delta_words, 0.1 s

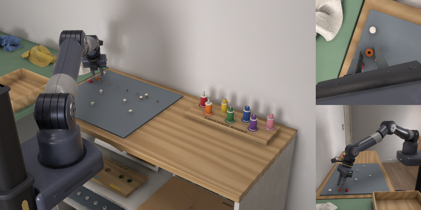R -323 965 1965, 2 90 43, 100 -1 -2, 31. Base. Camera 1009, -1 51 86, 100 3 0

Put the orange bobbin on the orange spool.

R left 1 down 11 B500500500
